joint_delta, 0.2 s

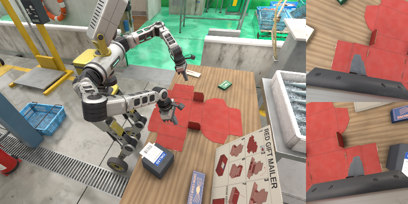R joints 114 44 -122 107 -97 58 65, 507 -191 129, 38 5 -93, 0 -100 -5, 0. L joints 102 49 -106 108 -103 67 63, 505 199 129, 38 -4 -93, 0 -100 5, 0. Torso joints 375. Base. Camera 589 -733 811, -25 67 -70, 96 29 -6

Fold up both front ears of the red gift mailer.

R498508496518512515489500 L495511497518512510491500 B500500500
